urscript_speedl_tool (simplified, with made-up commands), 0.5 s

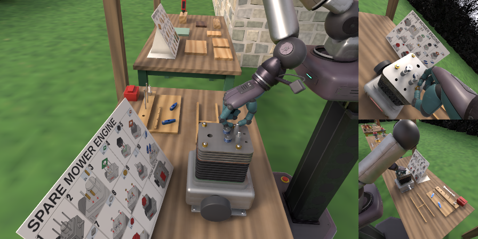R 169 413 537, 0 100 0, -98 0 -18, 5, tips 18 33 106, 18 61 108, 7 44 73, -10 41 63, -22 39 56. Base. Camera 628, 1 59 81, 100 -3 0

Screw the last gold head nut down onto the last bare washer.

speedl(in_tool([0.000, 0.000, 0.000, 0.01, -0.01, 0.43]), a=5)
rq_move(255)
set_thumb([-0.002, 0.006, 0.000])
set_index([0.000, -0.010, 0.000])
set_middle([-0.002, 0.000, 0.001])
set_ring([0.001, -0.001, 0.004])
set_little([0.002, 0.000, 0.005])
set_base([0.000, 0.000, 0.000])
